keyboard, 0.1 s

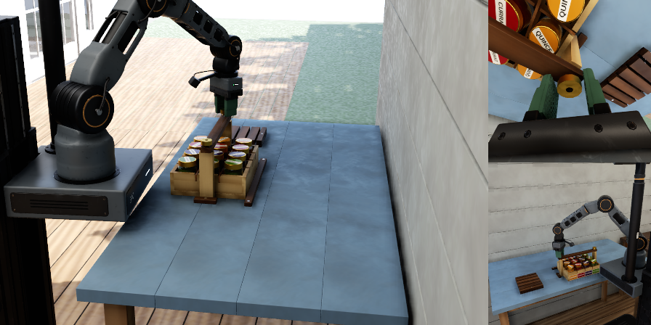R -50 526 1891, 0 100 0, -59 0 81, 36. Base. Camera 1492, 0 34 94, 100 -1 0

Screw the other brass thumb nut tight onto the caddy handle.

> x14
